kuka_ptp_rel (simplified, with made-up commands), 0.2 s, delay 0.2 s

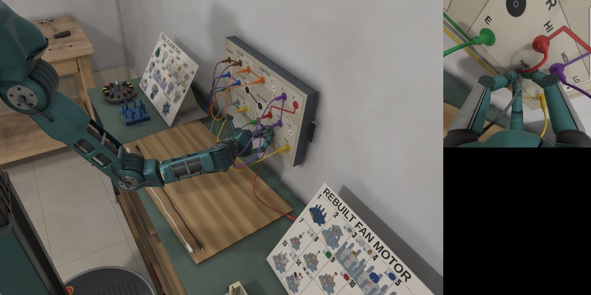R joints 23 27 80 64 -73 13, 712 -95 1056, 99 5 -12, 9 -93 34, 6, tips 0 -8 152, 15 8 155, -8 5 153. Torso joints 724. Base. Camera 121 -834 1766, 38 67 -63, 88 -48 2

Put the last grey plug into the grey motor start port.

PTP_REL {A1 0.24, A2 -1.43, A3 1.15, A4 1.19, A5 1.12, A6 -1.28}
GRIP(20.1)
SET_thumb({thumb_x 0.0, thumb_y -3.9, thumb_z 0.0})
SET_index({index_x 2.0, index_y 1.0, index_z 0.0})
SET_middle({middle_x -3.7, middle_y 2.1, middle_z 0.0})
